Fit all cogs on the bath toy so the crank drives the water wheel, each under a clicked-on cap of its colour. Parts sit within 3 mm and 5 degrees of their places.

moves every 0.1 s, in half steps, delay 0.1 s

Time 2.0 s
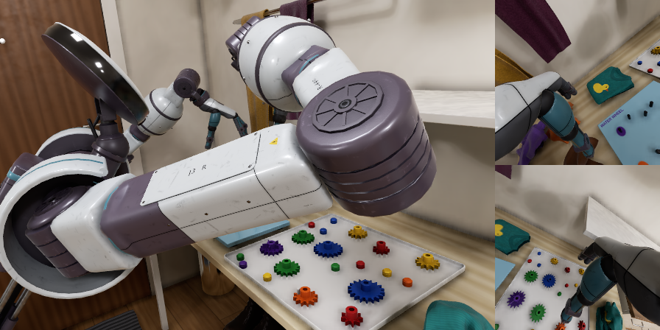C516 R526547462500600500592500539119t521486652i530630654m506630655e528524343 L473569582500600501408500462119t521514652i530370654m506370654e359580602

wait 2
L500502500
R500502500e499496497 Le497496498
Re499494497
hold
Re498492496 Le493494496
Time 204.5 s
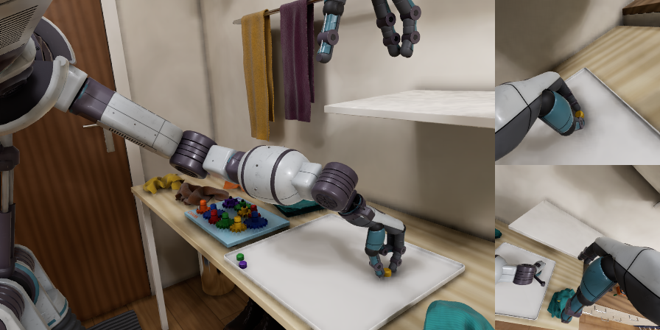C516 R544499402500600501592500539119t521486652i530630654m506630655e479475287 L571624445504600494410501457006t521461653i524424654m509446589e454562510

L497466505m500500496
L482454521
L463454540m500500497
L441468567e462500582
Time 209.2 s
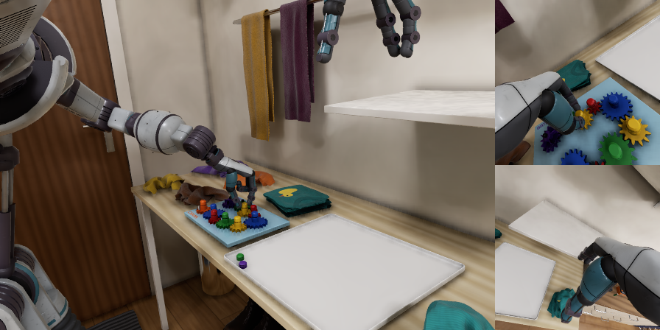C516 R544499402500600501592500539119t521486652i530630654m506630655e479475287 L485613542504600493410501457006t522461653i524423655m509445583e360535589

L500500500
L500498500t500501500i500499500
L500494500t500501500i500499500
L499482497t500504500i499495500
L499472490500502500500t500505500i499495500m500501504
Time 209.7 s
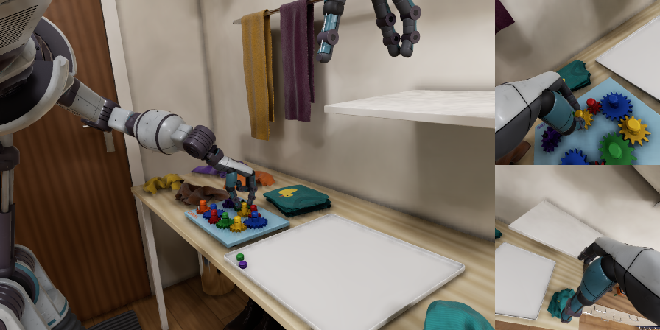C516 R544498402500600501592500539119t521486652i530630654m506630655e479475287 L485613541504600493410501457009t521462653i524421655m509445583e360535589

L499472464500508500500m500500507
L498480432499518502500m500500506e522504500
L497490408499528502500m500499505e528512497
L499496402502534501500e530516493
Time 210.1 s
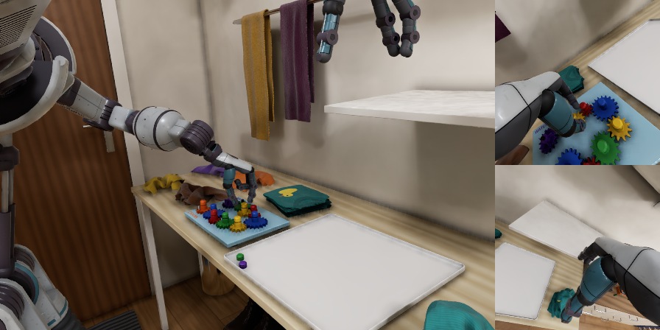C516 R544498402500600500592500539119t521486652i530630654m506630655e479475287 L484608532503600493407500464015t521467653i523417655m509446590e361535590

L498500404500538500500m500500502e530518491
L497500408500538500500e530516493
L496502414499538502500m500500501
L499502416497538501500
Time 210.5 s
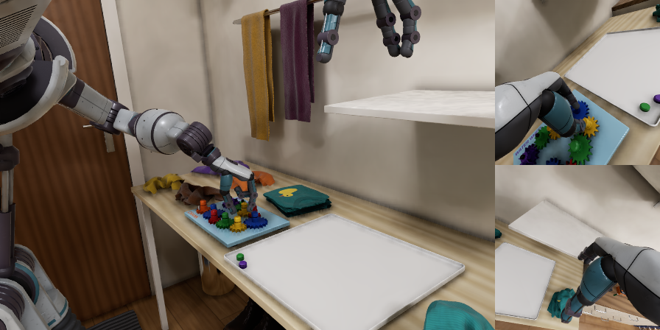C516 R544499402500600500592500539119t521486652i530630654m506630655e479475287 L484608513501600494401501490015t521467653i523417655m509446592e368538588

L499506416498538499500
L497518412500538500500
L498526406499538502500
L498534404499536502500e554528478
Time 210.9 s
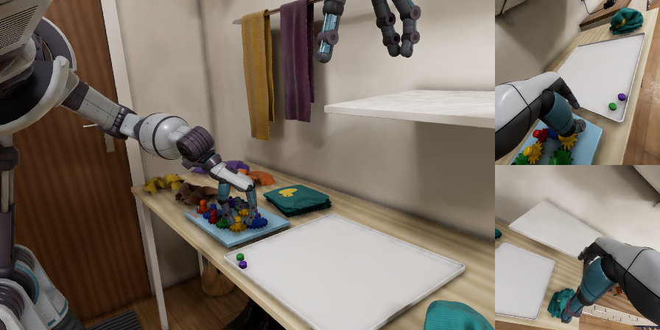C516 R544498402500600500592500539119t521486652i530630654m506630655e479475287 L483610495499600494401501517015t521467653i523417655m509446593e375543585

L498538411497530501500
L498536425498522499500
L497530448498514499500
L498522473500508500500
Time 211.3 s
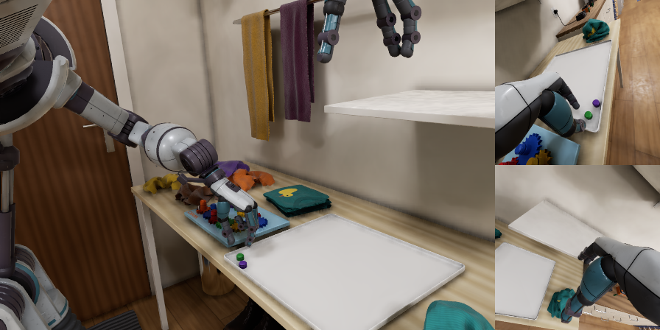C516 R544499402500600500592500539119t521486652i530630654m506630655e479475287 L483617478498600493407500536015t521467653i523417655m509446593e385549580

L499514490
L499506497
hold
hold
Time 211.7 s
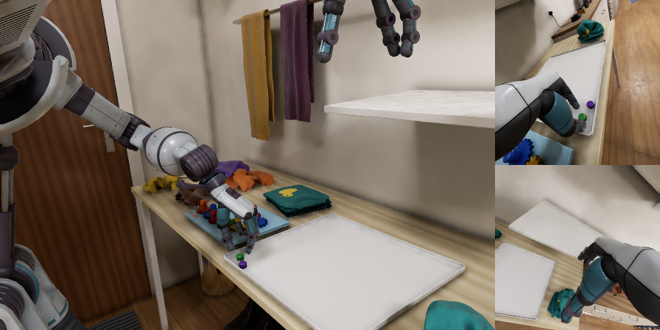C516 R544498402500600500592500539119t521486652i530630654m506630655e479475287 L482619476497600493407500538015t521467653i523417655m509446593e387552578

hold
L500504500
L500510500
L500512500
L500512500
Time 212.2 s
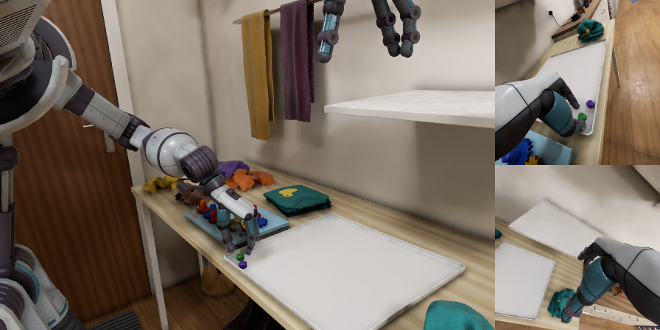C516 R544498402500600501592500539119t521486652i530630654m506630655e479475287 L482621476497600493407500538015t521467653i523417655m509446593e387552578

L500510500
L500512500
L499512502
L499512502
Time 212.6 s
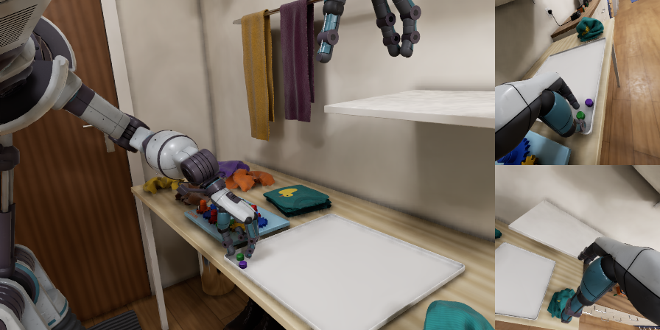C516 R544498402500600501592500539119t521486652i530630654m506630655e479475287 L482623476497600493407500538015t521467653i523417655m509446593e387553578

L500510500
L500510500
L500512500
L500500500
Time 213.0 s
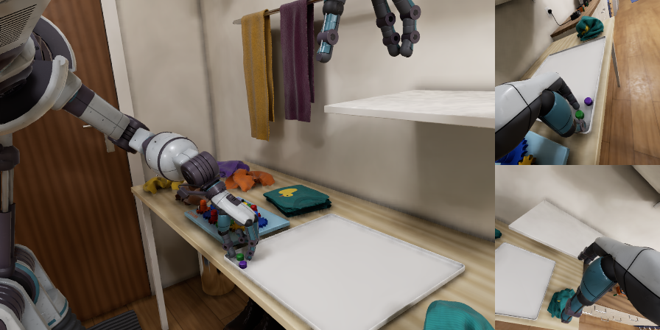C516 R544498402500600501592499539119t521486652i530630654m506630655e479475287 L482624476498600493407501538015t521467653i523417655m509446593e386554577

hold
L500500500
hold
hold
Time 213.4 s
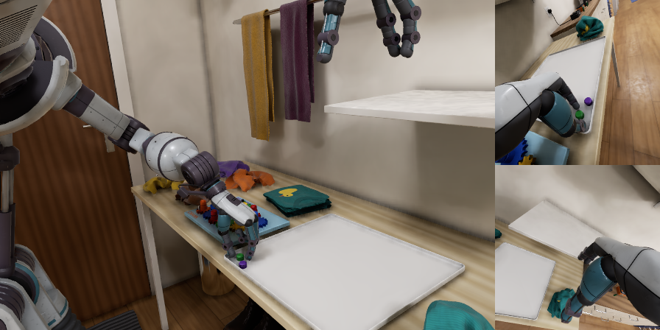C516 R544499402500600501592500539119t521486652i530630654m506630655e479475287 L482624476498600493407500538015t521467653i523417655m509446593e386554577

hold
Lt500496500i500504500
Lt500494500i501506500
Li501506500
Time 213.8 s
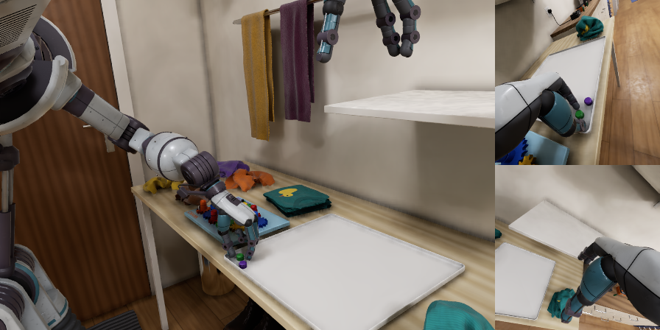C516 R544498402500600501592500539119t521486652i530630654m506630655e479475287 L482624476498600493407500538013t522465653i523419655m509446593e386554577

Lt500495500i501506500
Lt500498499i500503499
Lt500495498i500505498m500500497
L500500500m500501496
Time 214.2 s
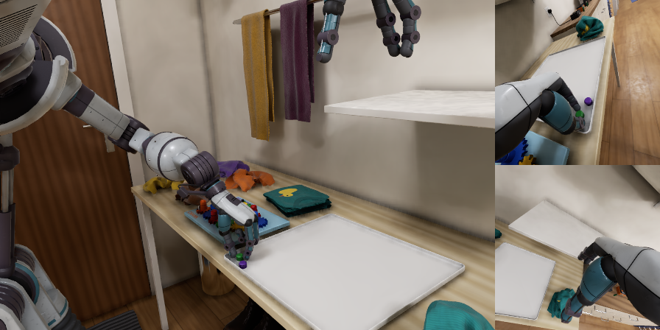C516 R544498402500600501592500539119t521486652i530630654m506630655e479475287 L482624476498600493407500538007t522462653i524423655m509446593e386554577

L500496500t500495499i501505499m500500496
L500486500m500500496
L501470503m500500496
L501456517m500500496
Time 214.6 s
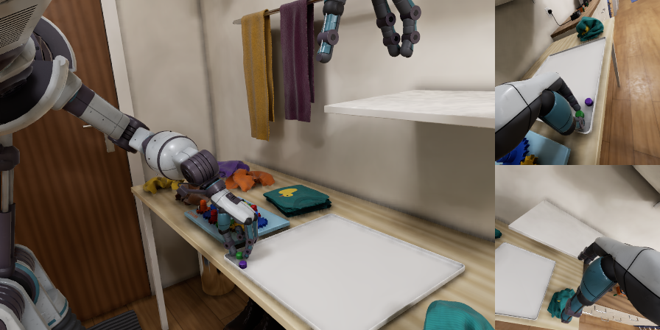C516 R544498402500600501592500539119t521486652i530630654m506630655e479475287 L482622476498600493407500538006t521461653i524424655m509446587e386554577

L501444543
L500446574
L502456601
L502468613e448420545
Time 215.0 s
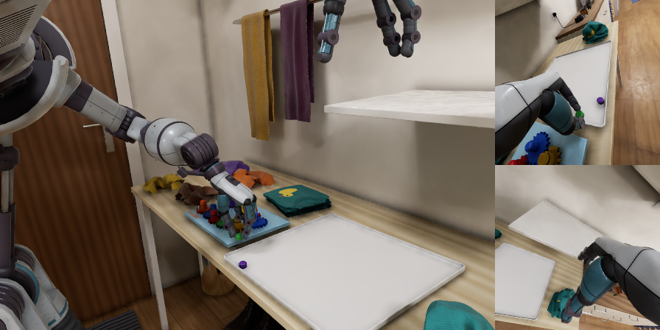C516 R544498401500600501592500539119t521486652i530630654m506630655e479475287 L482612486498600494407500538006t521461653i524424655m509446584e383546583

L501476617e445422541
L503484618497500501500
L502492620
L504496621
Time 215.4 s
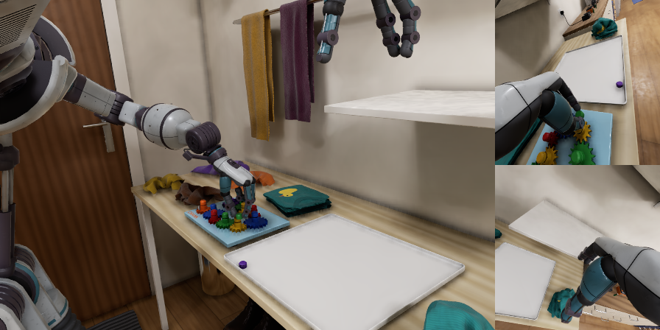C516 R544499402500600501592500539119t521486652i530630654m506630655e479475287 L483608510498600492407501538006t521461653i524424655m509446584e372530591

L502498620
L502500620
L502498620
L502500613e476468508
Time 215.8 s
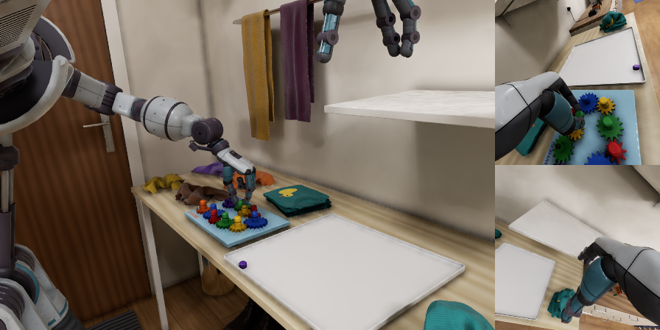C516 R544498402500600501592500539119t521486652i530630654m506630655e479475287 L483607535498600492407501538006t521461653i524424655m509446584e363521594

L502504601
L503506578
L500510548
L499508523
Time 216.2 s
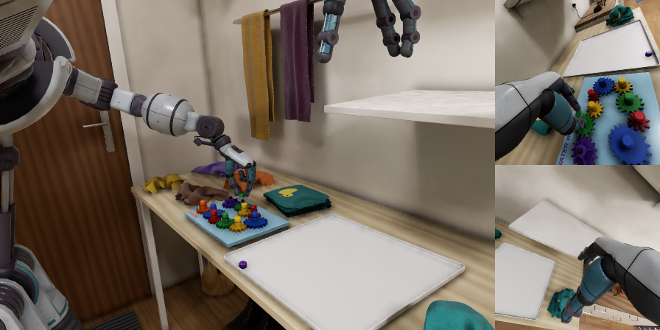C516 R544498402500600501592500539119t521486652i530630654m506630655e479475287 L484608554498600492407501538006t521461653i524424655m509446584e358516595

L499506509
hold
hold
hold
hold
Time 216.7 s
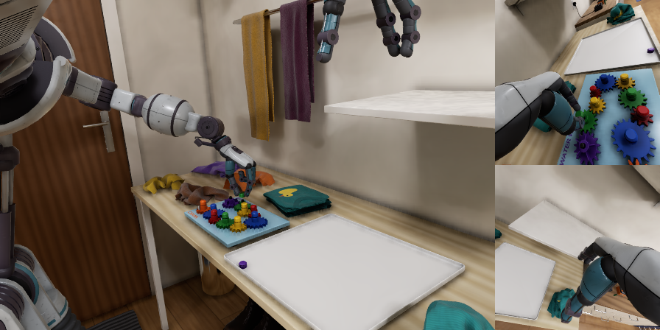C516 R544498402500600501592500539119t521486652i530630654m506630655e479475287 L484609556498600492407501538006t521461653i524424655m509446584e358517595

L500504500
L500508500
L498508499
L499508497
L500510500t501495499i500504499m500500499
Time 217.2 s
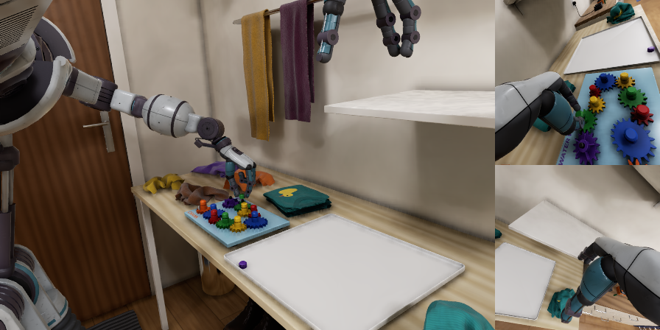C516 R544498402500600501592500539119t521486652i530630654m506630655e479475287 L484610555497600492407501538006t521461653i524424655m509446584e358517595

L500512500
L500512500
L500512500
L500512500
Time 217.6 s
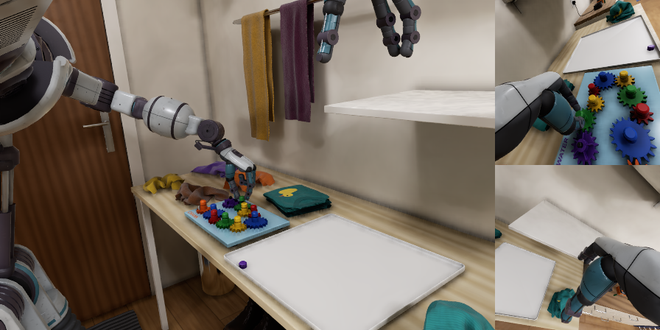C516 R544498402500600501592500539119t521486652i530630654m506630655e479475287 L484612555497600492407500538006t522461653i524424655m509446583e359518595

L500508500
L500506500
hold
hold
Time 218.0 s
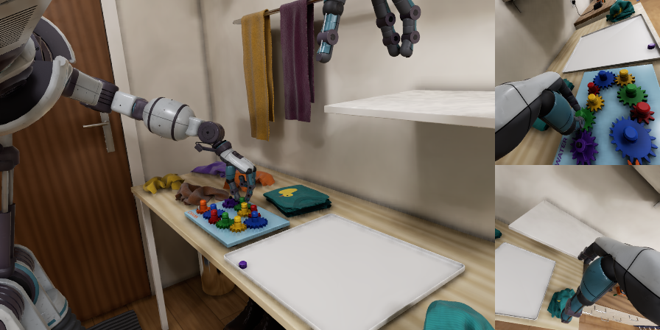C516 R544498402500600501592500539119t521486652i530630654m506630655e479475287 L484614555498600492407501538006t522461653i524424655m509446583e359519595

Lt501497499i500503499
L500502500t500499500i500501500
Lt500501500i500499500
L499500502
L499498502t500501500i500499500
L500494500t500501500i500499500
L499482497t500503500i499497500
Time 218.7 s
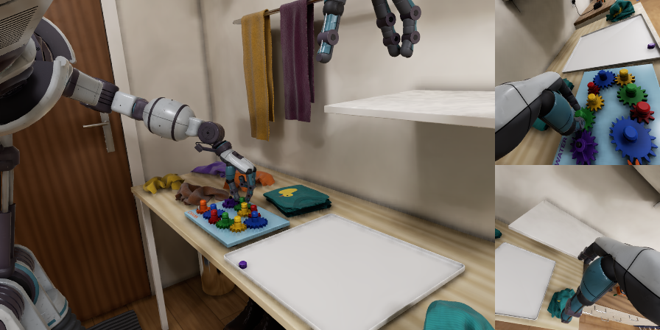C516 R544498402500600501592500539119t521486652i530630654m506630655e479475287 L484614555497600492407500538008t521462653i524422655m509446583e359519595

L501472491t500505500i499494500m500500503
L502472463500504500500t500504500i499495500m500499504
L502480430500508500500m500499505
L501492401500514500500m500499504e527508498
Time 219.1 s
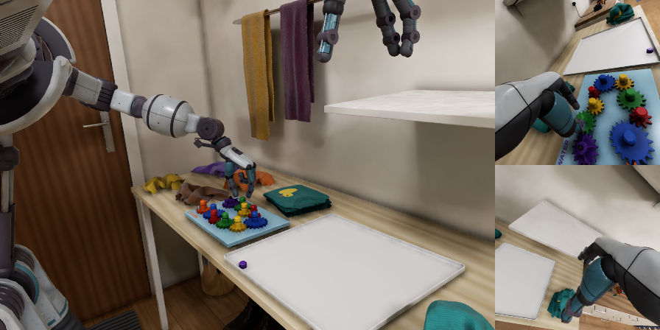C516 R544498402500600501592500539119t521486652i530630654m506630655e479475287 L484609553498600492408501538015t521467653i523417655m509445586e359517595

L502496390500516500500
L503500383500520500500m499500503
L502502382500522500500
L502502382500522500500m500500502
